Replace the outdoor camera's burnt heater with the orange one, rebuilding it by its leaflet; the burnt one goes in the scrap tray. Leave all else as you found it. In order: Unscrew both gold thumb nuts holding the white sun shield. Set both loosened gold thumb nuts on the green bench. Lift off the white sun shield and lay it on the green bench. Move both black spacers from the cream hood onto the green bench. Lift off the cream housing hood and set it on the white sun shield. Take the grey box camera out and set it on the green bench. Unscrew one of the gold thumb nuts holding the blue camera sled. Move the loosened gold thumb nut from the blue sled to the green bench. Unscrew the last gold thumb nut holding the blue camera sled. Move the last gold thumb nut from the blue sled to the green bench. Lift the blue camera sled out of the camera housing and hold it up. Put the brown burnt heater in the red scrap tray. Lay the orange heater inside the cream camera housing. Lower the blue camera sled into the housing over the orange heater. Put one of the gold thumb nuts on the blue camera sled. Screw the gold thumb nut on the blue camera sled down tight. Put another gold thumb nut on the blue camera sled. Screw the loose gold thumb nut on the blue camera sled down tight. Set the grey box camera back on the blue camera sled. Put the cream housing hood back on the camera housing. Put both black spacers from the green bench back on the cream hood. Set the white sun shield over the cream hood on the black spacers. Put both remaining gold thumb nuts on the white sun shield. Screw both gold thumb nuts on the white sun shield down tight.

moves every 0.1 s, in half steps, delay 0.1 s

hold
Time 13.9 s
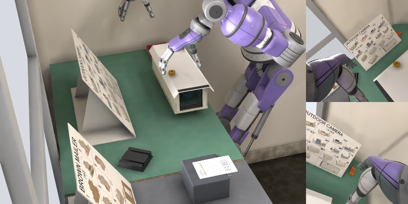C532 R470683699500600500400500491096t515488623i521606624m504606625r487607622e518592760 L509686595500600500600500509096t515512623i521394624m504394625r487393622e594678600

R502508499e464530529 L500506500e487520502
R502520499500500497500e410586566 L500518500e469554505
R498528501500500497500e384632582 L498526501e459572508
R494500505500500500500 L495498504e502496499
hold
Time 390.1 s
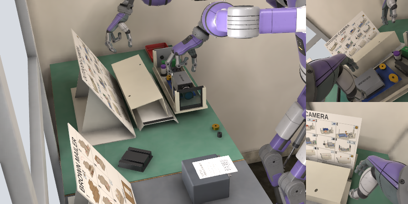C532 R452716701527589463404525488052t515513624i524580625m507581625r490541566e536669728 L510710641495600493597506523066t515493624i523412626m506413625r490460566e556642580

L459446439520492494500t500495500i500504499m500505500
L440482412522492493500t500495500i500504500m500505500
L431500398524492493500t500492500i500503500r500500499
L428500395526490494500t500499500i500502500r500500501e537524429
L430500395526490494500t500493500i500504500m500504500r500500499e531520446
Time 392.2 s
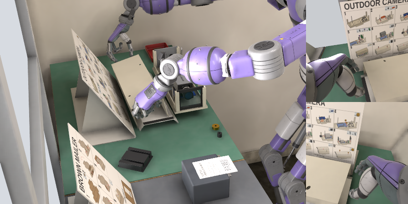C532 R453727699527589463404524488052t515513624i524580625m507581625r490541566e537674727 L480727599505589545590476537052t515487624i524420625m506419625r490460567e567664556

R508500481 L498498518
R508500483 L498500518
R505498487 L497500514
R503500488 L497500512
R502500490 L498500510
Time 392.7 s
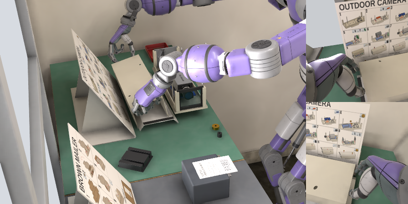C532 R454727696527589463404524487052t515513624i524580625m507581625r490541566e538675729 L479727603505589545590476537052t514487624i524420625m506419625r490460567e566664558

R502500490 L498500510
R502498490 L498498510t501500500
R502496490500498500500 L498494510
R502488492t503499501 L498486508t503500500
R500474492i501499501 L500474508i501500500
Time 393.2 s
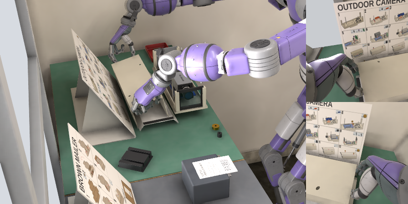C532 R454726695527589464404524487052t513514624i523581625m507581625r490541566e538675730 L479726604505589545589476538052t512486624i523419625m506419625r490460567e566663559

R500460492t504499501 L500460508t505500500
R502448492 L501450506t506501501i502501500e499470498
R501446494t505499500 L499444506
R501462494t506499500 L500462508t507501501
Rt506498500 L500482508
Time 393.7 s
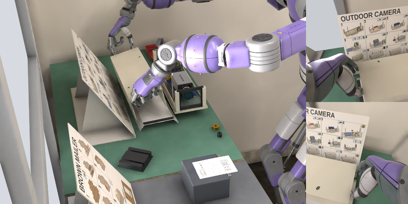C532 R454716695527589464404524487052t513514625i523581626m507581625r490541566e538671731 L479716604505589545589476538052t513486624i523419625m506419625r490460567e566658558

Rt506498500 Lt507501500
Rt507498500i502498499 Lt508502500
Li502502500
Lt508502500
Rt507499500
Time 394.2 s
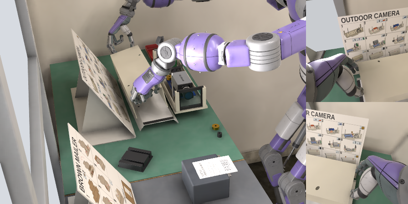C532 R454716695527589464404524487052t514513624i524580625m507581625r490541566e538671731 L479716604505589545589476538052t514487624i524420625m506419625r490460567e566658557

Lt508501500
R502492490 L498492508i500501500
R504470491497500503500t508499500 L500470508501502504500
R508444492496500507500 L502444509500502508500t508501500
R512418493496500509500 L506418510497502512500
R517406496495502511500e516468539 L509406512497502512500t509501501i501501501e513454487
R523398497495502513500 L515398514499502514500e518446484
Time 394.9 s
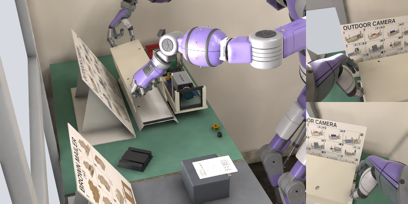C532 R456705696523590463403519487052t515513624i524580625m507581625r490541566e541667738 L479705604501590543591481537052t514487624i524420625m506419625r490460567e569651554

R535408498495502513500 L527406517499502514500
R559430502495500511500t508499501i502500501 L551428520498502510500
R583452507496500507500 L575450524498504508500i501501499
R598474511497500505500 L592474528501502506500t510501500
R603486510497500505500i501499500 L598486529501502506500
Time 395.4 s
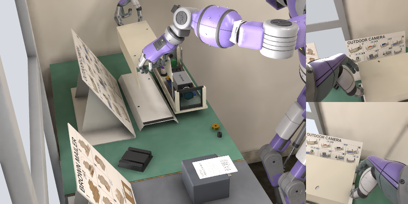C532 R471687699512591460401509489052t515513625i524581626m507581625r490541566e553663754 L493687607493591541593491536052t514487625i524420625m506419625r490460567e578644546

R603494510 L598494529501502504500e543492467
R601498509497498503500 L594498528501502504500e539490472
R593504507 L586504526e534492477
R577512506498500501500t509499500 L571512523500502502500i501500500
R548528499498500501500 L543526518
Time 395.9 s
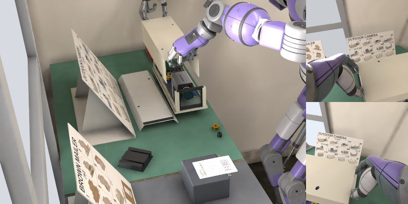C532 R494688704509591460401505489052t514513625i524580626m507581625r490541566e575658769 L516688611489591540594495535052t514487625i524420625m506419625r490460567e588643538

R520540494 L516540512t510500499
R504536491i501499500 L502536509502500500500
R500526490i501499499 L500524508
Rt509499500 L502512509t511501500
R504502491i501500499
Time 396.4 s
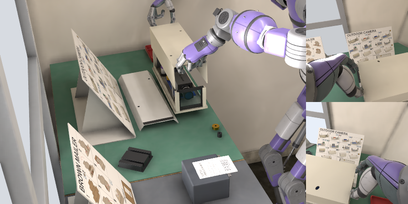C532 R496696704509591459401505489052t514513625i524580625m507581625r490541566e578658770 L518696612490591540594495535052t515487624i524420625m506419625r490460567e588647537

hold
hold
Lt511501501
Rt510499500i501500501
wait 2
R502500490i502499500 Lt511500500
R504504491497500503500t510499500 L500498510499500504500
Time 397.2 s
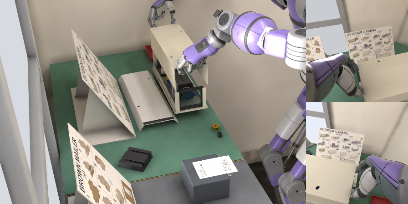C532 R496696704509591459401505489052t515513624i523581626m507581625r490541566e578657770 L518696612490591540594495535052t515487625i524420625m506419625r490460567e588647538

R506508491495500503500 L500502510
R504510491 L500506510499500504500
R502510490498500501500t510499500 L500508508
R502510490 L500510508
R504510491 L500508508
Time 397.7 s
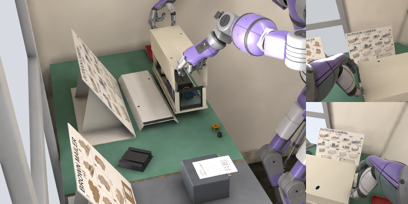C532 R496699704507591458401503489052t515513624i524580625m507581625r490541566e579657771 L518698612488591539594498535052t515487624i524420625m506419625r490460567e588649538

R504510491t510499500 L500508510
R502510490 L500508510i501500501
R502508490 L500510508t512501500
R502508490 L500510508
R502508490 L500510508
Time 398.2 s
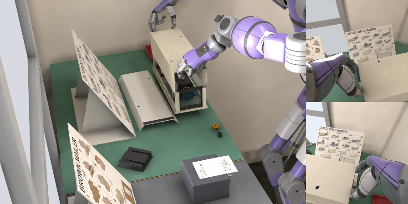C532 R497702704507591458401503489052t515513624i524580625m507581625r490541566e579657771 L518701612488591539594498535052t515486624i524419626m506419625r490460567e588650538

R502510490i501499500 L500508510
R502510490 L500508510i501501499
R502510490 L500508508
R503510488 L500510508
R503510488 L500510508
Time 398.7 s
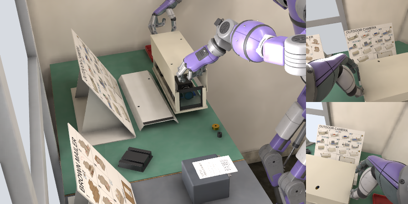C532 R497705704507591458401503489052t515513624i524580625m507581625r490541566e579658771 L518704612488591539594498535052t515487624i524420625m506419625r490460567e588652538

R502510490 L500508508
R502508490t510499501 L500508508e493498504
R502508490 L500508508
R502510490 L500508510
R502510490t510499500 L500508510
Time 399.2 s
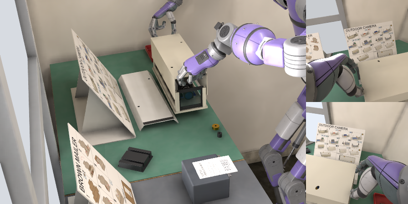C532 R497708704507591458401503489052t515513625i524580625m507581625r490541566e579659771 L518707612488591539594498535052t515487624i524420625m506419625r490460567e587653538

R502510490 L500510508
R503508488 L500508508
R503508488 L500508508
R502510490 L500508510
R502510490 L500508510t511502500
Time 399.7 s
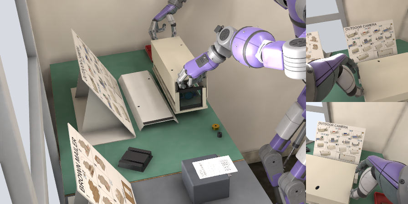C532 R497711704507591458401503489052t515513625i524580625m507581625r490541566e579659771 L518710612488591539594498535052t515487624i524420625m506419625r490460567e587655538

R502510490 L500510510
R502510490 L500510508
R502510490 L500510508
R502508490 L500508508
R502508490 L500508510
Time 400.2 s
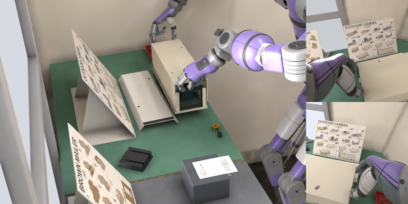C532 R497714704507591458401503489052t515513625i524580625m507581625r490541566e578660771 L518713612488591539594498535053t515487624i524420625m506419625r490460567e587656538

R502510490 L500508510t511501500
R502510490 L500508510
R502510490 L500510510i502500501
R502510490 L500510508
R503510488 L500508508t511500500
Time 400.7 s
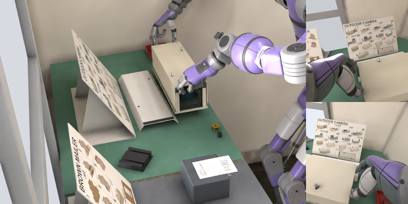C532 R497717705507591458401503489052t515513625i524580625m507581625r490541566e578661770 L518716612488591539594498535053t515487624i524420626m506419625r490460567e587658538

R503508488 L500508510
R502508490 L500508510i501500500
hold
Ri501500500 Li500501499
Rt509499499
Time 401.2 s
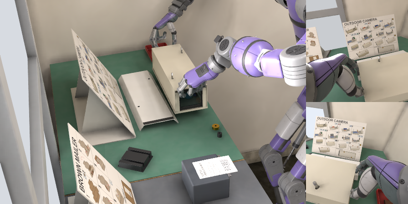C532 R497719704507591458401503489052t515513624i524580625m507581625r490541566e578661770 L518719612488591539594498535052t515487624i524420625m506419625r490460567e587660538

Lt510501500
Rt509496499i501503500m500503500 Lt510504500i501497500m500497500
R502500492t509495500i501504500 L500498508t510505500i501496500
R501500494t509494500i501504500 L501498504t510505500i501495500
R500500500t509494501i501504501 L502498499t510505500
R500498508t504502501i500498500m499498500 L504496491t505498500i500503500m500503500
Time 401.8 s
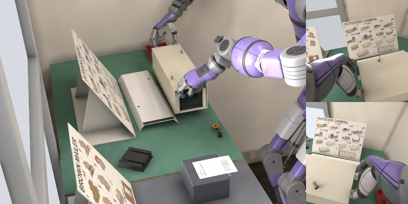C532 R496719705507590458401502489057t517512624i524584626m507583625r490541566e578661770 L518719611488591539594498535057t516489624i525416625m506417625r490460567e587660538

R502496527504500501500t500509501i500490500m499492501 L511492478498500500500t500491500i499511500m500508500e519486488
R508496547510498502500t497512500m500489500 L519492463494502499500t497488500i499512500m500512500e534484479
R527510568525494506500t496510500i500488500m500488500 L537504445484504496500t496489500i500511500m500511500e545484476
R545530578541490508500t498505499i499496499m500497499 L554518435475508492500t499490498i499505499m500505499r500500498e551486473
R549552571547488509500t501517496i499490498m500493498r500500498 L566524427469510493500t499501500i500501500m500501500r500500499
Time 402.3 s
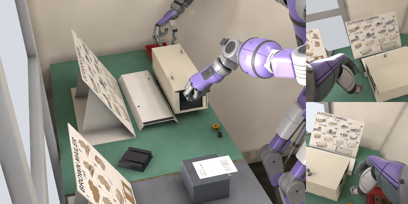C532 R501722718505596474401501485033t515523624i524571625m506571625r490541566e585655773 L525719600491595530595499532031t515475624i524430625m506430625r490460566e596656533

R541572555543488508500t500501500i500498500m500498500r500499500 L571532426465510492500t500501500i500501500m500501500
R520576527533490508500t500505499i500496500m500496500r500500499 L560552438465510492500t500490498i500506499m500506499r500500499
R506570510521494505500t499493502i500502501m500501502r500500501 L543572457467510490500t500500501i500501500m500501500r500500501
R500546500512496503500m500501501r500500501 L522578476475508492500t500494499i500503500m500503500r500500501e484524507
L506566493484504496500t500505501i500498501m500498501e471520512
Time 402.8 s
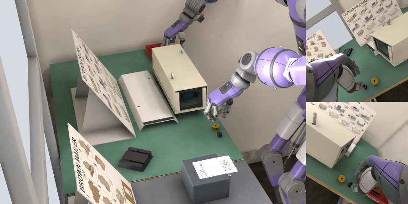C532 R507739726500600500403500477027t515527624i524568625m506569625r490540566e584657773 L539734585499600503597500523025t515472624i524432625m506432625r490460566e604660530

L500538500
hold
L500500500500500500500
hold
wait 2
R500514500t500502500i500498500m500498500 L502514500t500498500i500502500m500502500
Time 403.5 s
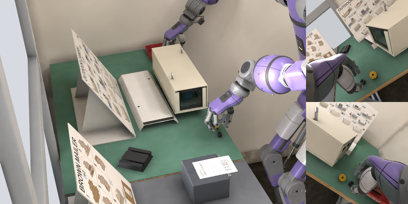C532 R507739726500600500403500477029t515525624i524569625m506569625r490540566e584657773 L539739585500600500597500523029t515475624i523432625m506431625r490460566e601662531

R500528500t501505499m500498499r500500499 L502526500t500496500r500500499
R502534500t500502500m500498500r500501500 L501532502t500498500r500501500
R502528500r500500501 L500528502t500497500i500502500m500501500r500500499
R502522500r500500501 L500522500t500501500i501500500r500500501
R500514500 L500514498
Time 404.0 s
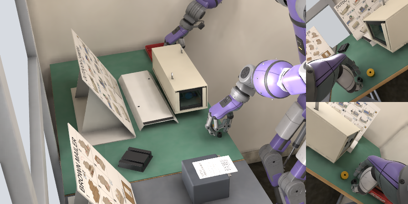C532 R507746727500600500403500477025t515527624i524567625m506567625r490540566e582660772 L539746586500600500597500523023t515472624i524434625m506433625r490460566e600666532

Li500499500
hold
hold
Rt500505500i500495500m500495500 Lt500496500i500505500m500505500r500500499
hold
Rt500505500i500495500m500495500 Lt500496500i500505500m500505500
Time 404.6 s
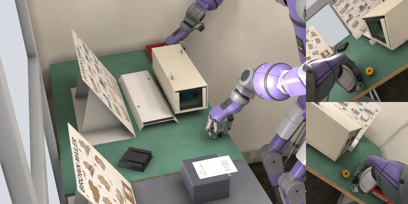C532 R507746727500600500403500477018t515531625i524563625m506563626r490540566e582660772 L539747585500600500597500523019t515470624i524437626m506437625r490460566e600666532

Rt500505500i500495500m500495500 Lt500496500i500505500m500505500
Rt500505500i500495500m500495500 Li500505500m500505500
Rt500505500i500495500m500494500 Lt500496500i500506500m500505500
Rt500501500i500498500m500499500 Lt500496500i500506500m500505500
Rt501505498i499498499m500498498r500500499 Lt500499500i500501500m500501500
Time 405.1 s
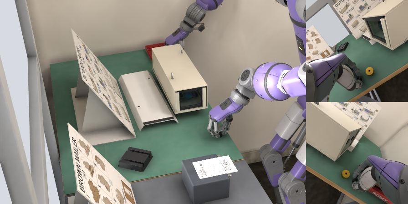C532 R507746727500600500403500477009t515534625i524558626m506558626r490540566e582660772 L539746585500600500597500523009t515467625i524443626m506443626r490460566e600666532

R500502500t501510496i499496498m500496497r500500497 Lt500495498i499502498m500502498
Rt501513495i499495497m500495497 Lt501490497i498504498m500503498r500500497
Rt501512496i499494498r500500497 Lt501488496i499506497m499505497
Rt501511497r500500497 Li499506498r500500497
Rt501510497m499494498r500500497 Lr500500497
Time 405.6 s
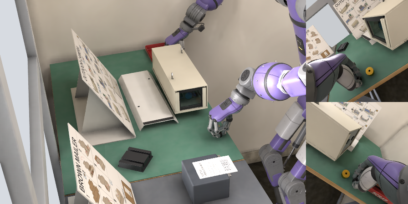C532 R507747727500600500403500477007t515536624i524558625m507558625r490540563e582661772 L539746585500600500597500523007t515465624i524443625m506444625r490460563e600666532

Rr500500497 Li498506498
Li498507498r500500497
Rm500495498r500501497
Lr500499497
hold
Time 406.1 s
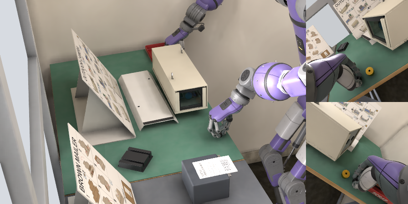C532 R507747726500600500403500477007t515536624i524558625m506558625r490541558e582661772 L539746585500600500597500523006t515465624i524443626m506444624r490460559e600666532

Rr500501498
Lr500499498
R500496500 L500496500
R500486500 L500486500
R500474500 L500474500
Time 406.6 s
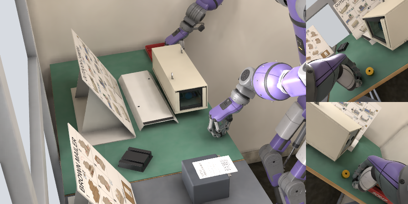C532 R507745726500600500403500477007t515536624i524558625m506558625r490542556e582660772 L539745585500600500597500523006t515465624i524443626m506444624r490458556e600665532

R500464500 L500464500
R500468500 L500468500
R500482500 L500482500
hold
R500500500
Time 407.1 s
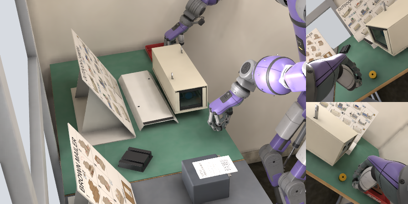C532 R507740727500600500403500477007t515536624i524558625m506558625r490542556e584657773 L539739585500600500597500523006t515465624i524443626m506444624r490458556e601663531

hold
hold
R500472500 L500476500e500482498
R500440500 L500446500
R500404500 L500414500t500490497i498508497m501504499r500499500
R500386498e531472507 L501398502
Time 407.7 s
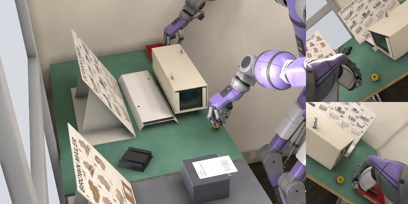C532 R507728727500600500403500477007t515536624i524558625m506558625r490542556e587653773 L539729585499600500597501523006t515465624i524443626m506444625r490458556e603658530

R502380484 L497388505
R504388464 L488392516e492446506
R510422430 L466414539
R514456396 L445440567
R514488378 L431472585
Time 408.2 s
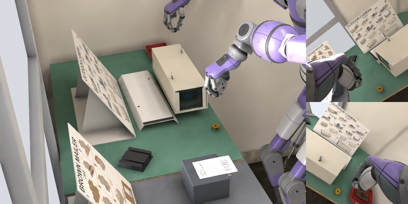C532 R509704710500600500403500477007t515536624i524558625m506558625r490542556e585653773 L532705595500600500597500523007t514465624i523444626m507444625r490457556e596646534

R513496374 L425490591e389480571
R515500382 L425500591e398488577
R514502396 L428500590e409492583
R511510425 L427502592e416498589
R505516460 L428500588t502490497e428502588
